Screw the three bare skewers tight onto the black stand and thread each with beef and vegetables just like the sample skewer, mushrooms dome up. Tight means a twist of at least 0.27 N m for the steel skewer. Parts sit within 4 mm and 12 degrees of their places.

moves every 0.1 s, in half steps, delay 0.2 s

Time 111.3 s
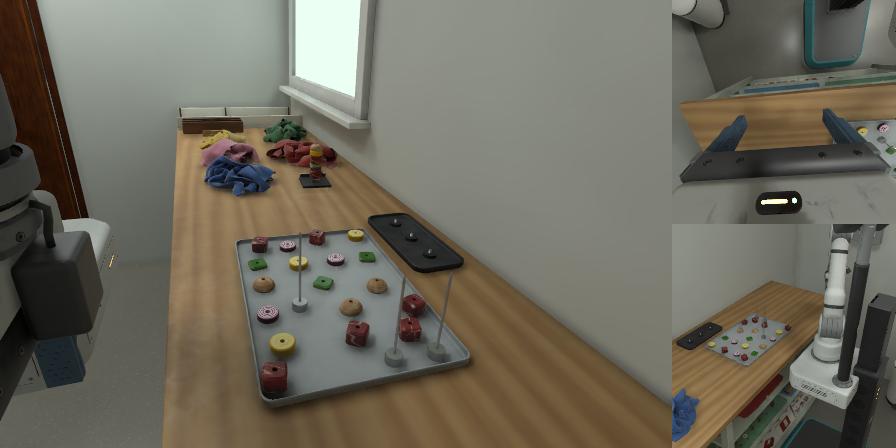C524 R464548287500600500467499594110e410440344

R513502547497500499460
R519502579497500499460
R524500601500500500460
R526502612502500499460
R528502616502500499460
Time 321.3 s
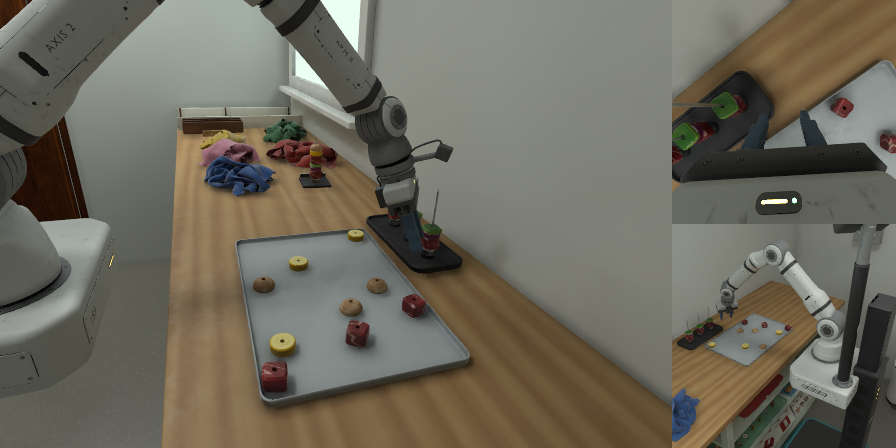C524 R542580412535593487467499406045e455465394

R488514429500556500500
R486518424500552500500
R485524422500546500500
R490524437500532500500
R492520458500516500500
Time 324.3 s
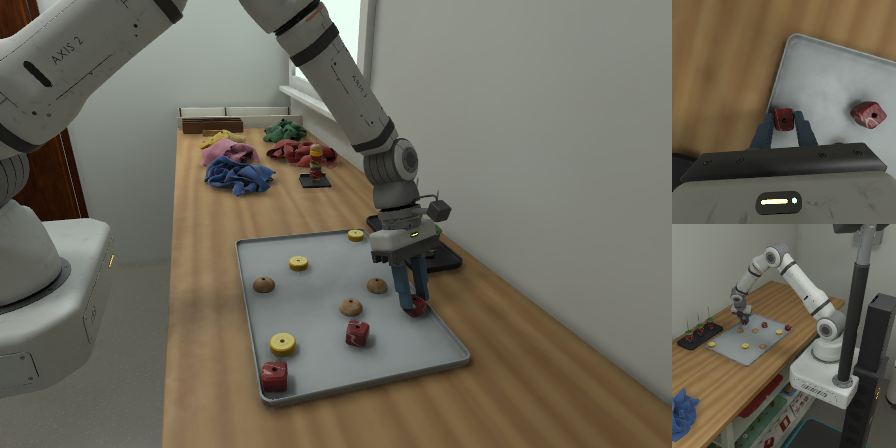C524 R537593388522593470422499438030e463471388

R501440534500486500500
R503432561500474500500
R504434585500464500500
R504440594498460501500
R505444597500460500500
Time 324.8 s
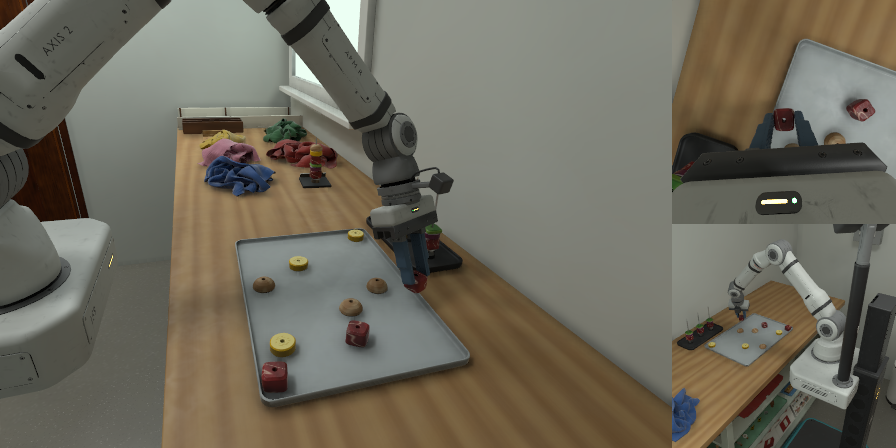C524 R538581397526593473431499428030e456464391

R506444599500460500500
R505444597500460500500
R503444598500458500500
R503446598500458500500
R503446598500458500500
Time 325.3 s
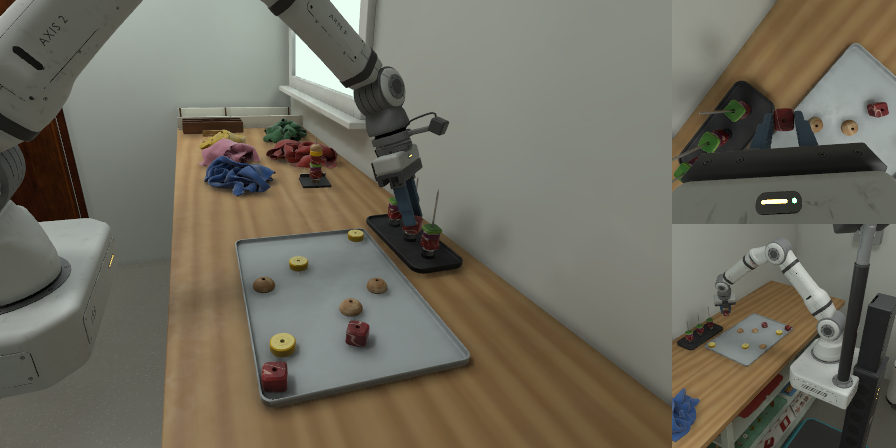C524 R539566422534593483461498408030e449461398

R504450600501458502500
R504458604503458501500
R503472607502456499500
R502482611502454499500
R503492607500454500500
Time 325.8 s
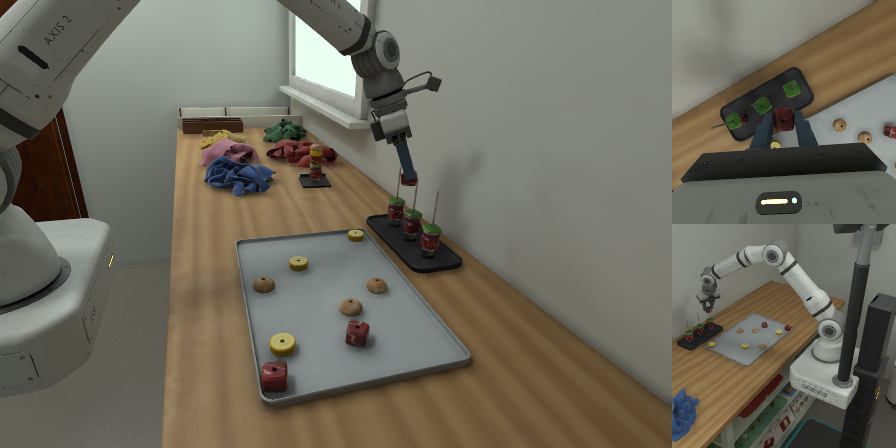C524 R540555446537593496494498400030e447462403

R503500598500458500500
R502502575500468500500
R501500549502480499500
R498500522502490499500
hold
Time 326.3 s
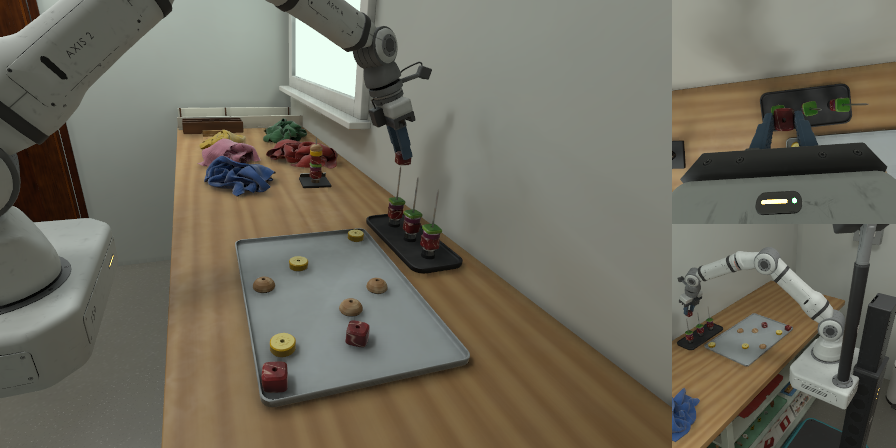C524 R541553472535593510533498406030e449470413

hold
hold
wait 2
R501512497
R501528497
R501548497
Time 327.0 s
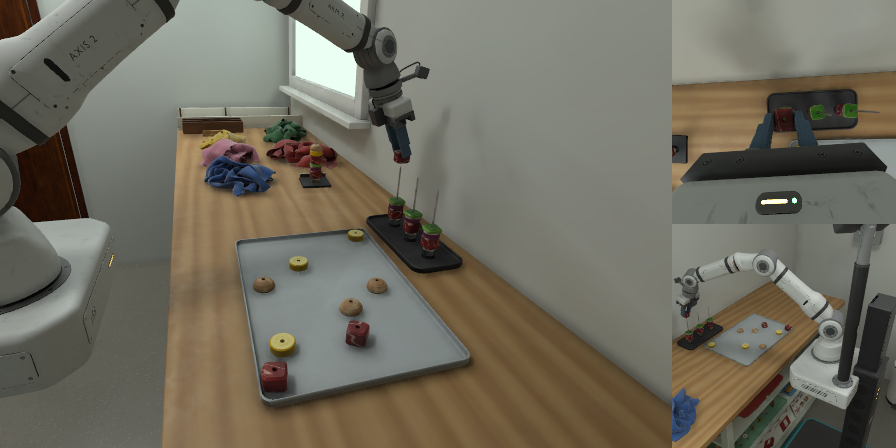C524 R541553474535593512535498406030e450470414

R500560500
R499572498
R499578498
R499564498
R499544498
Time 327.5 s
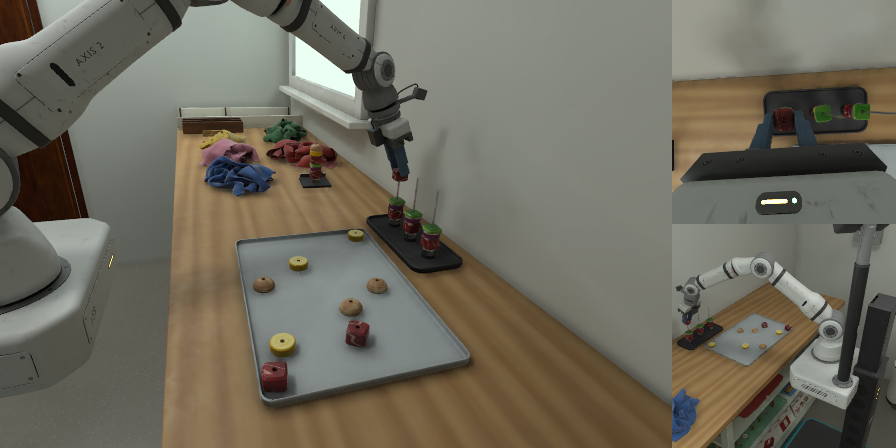C524 R541568474535593512535498406030e453476416

R499520498
R499508498500500500516
R499500498
hold
hold
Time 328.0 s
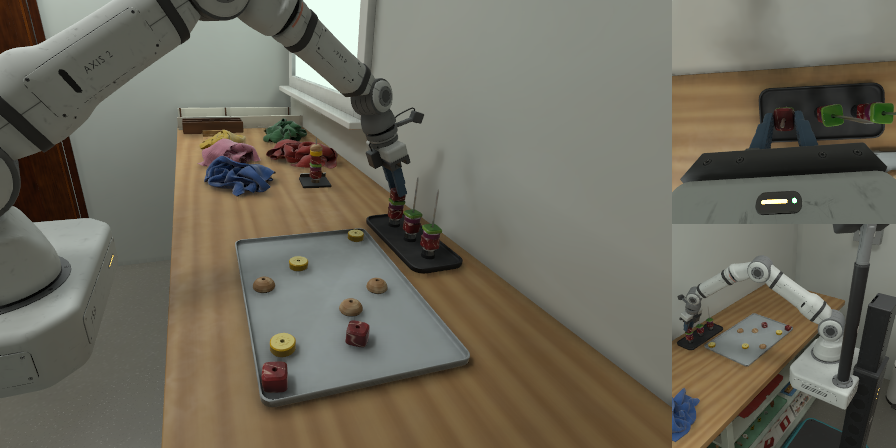C524 R541576474535593512535499406030e454478417

hold
hold
hold
hold
R480492493
R458484482500502500500
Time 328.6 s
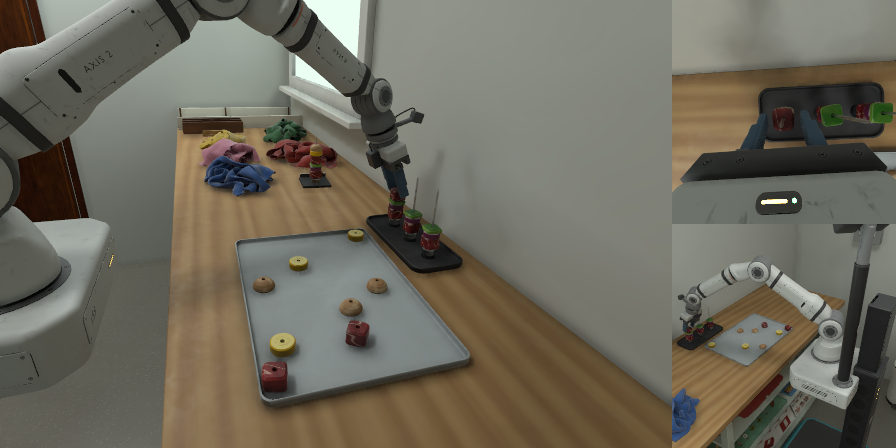C524 R541576474535593512535499406046e454478417

R437476461500512500500
R432478439500526500500
R449492417500544500500
R472504405500558500500
R485514400499564503500
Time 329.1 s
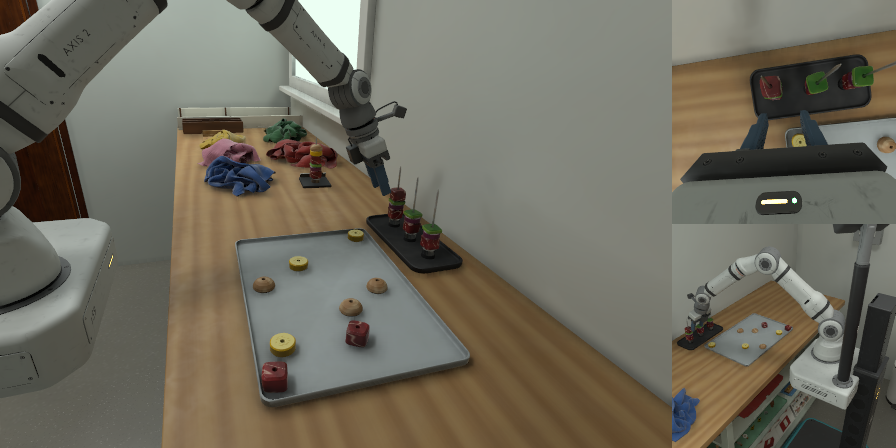C524 R529572464537593508523499403046e447467413

R489514399499566503500
R486512398500566500500
R486512398500566500500
R485512400498566501500
R485512400498566501500
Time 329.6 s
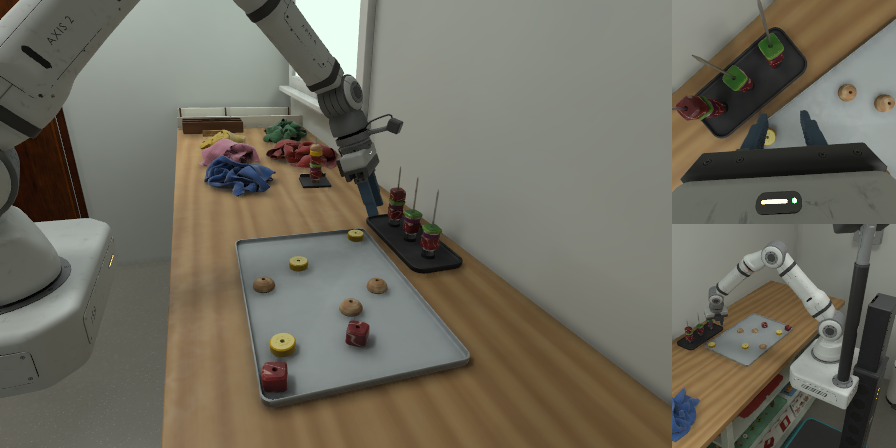C524 R524575436534593485461499408046e444461405

R485512400498566501500
R485512400500566500500
R483514401500566500500
R482512404498566501500
R480512404498566501500
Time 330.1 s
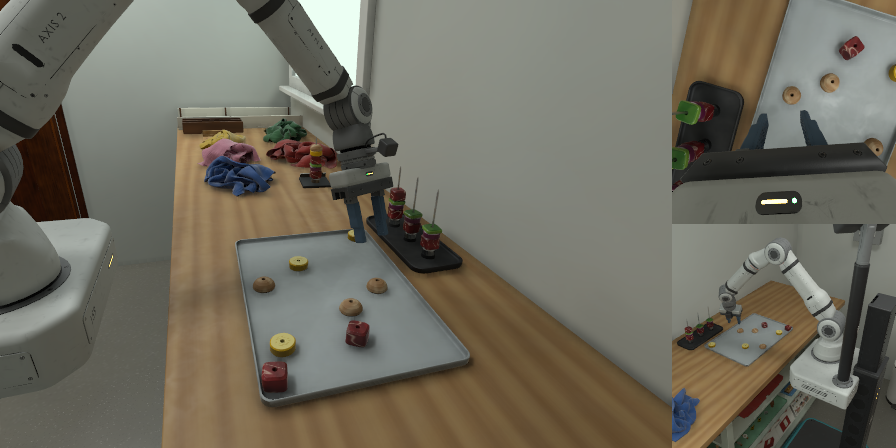C524 R520578410520593468416499445046e448460397

R482512404500566500500
R482512404500566500500
R482514404498564501500
R482520404498558501500
R484526407500548500500
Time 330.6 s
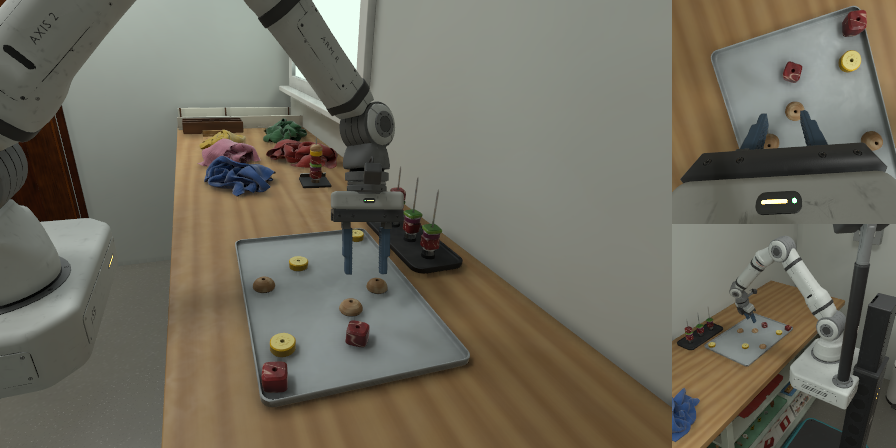C524 R515582385498593462400499502046e453461387

R488526427500530500500
R492522454500514500500
R496512480
hold
hold
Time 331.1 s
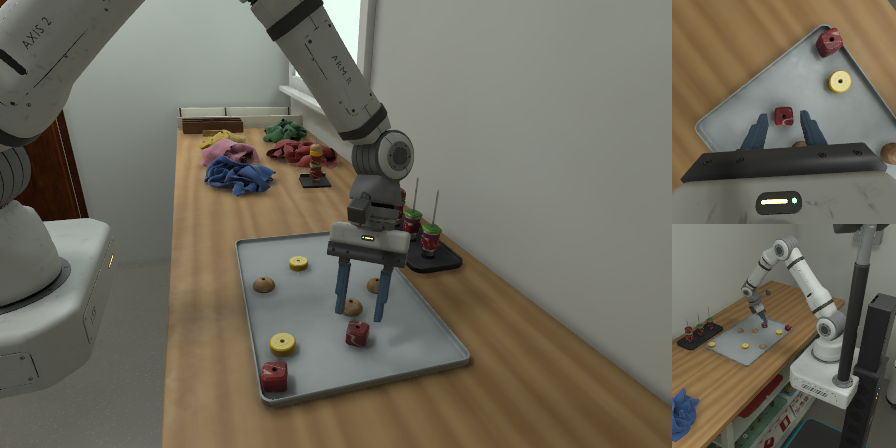C524 R512587369489593464404499527046e458463379

hold
R500500500
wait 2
R500518500
R500536500500496500500
R500542500
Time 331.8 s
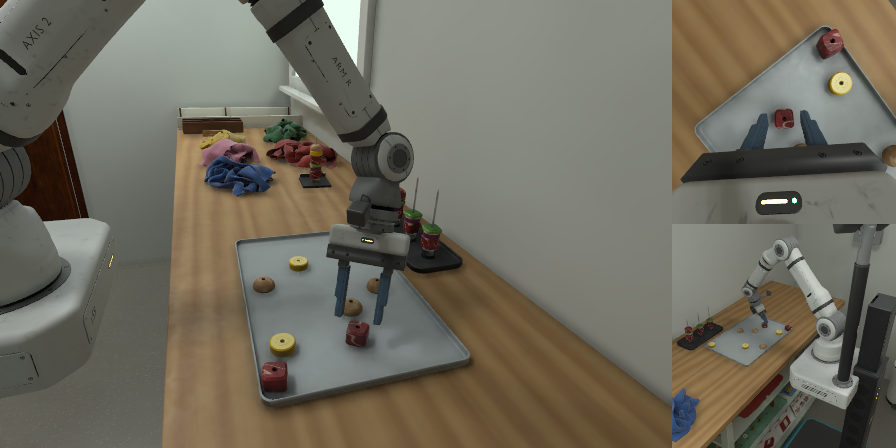C524 R512588369489593464404499526046e458464379

R500532500
R500518500500498500500
hold
hold
R500500500500500500481
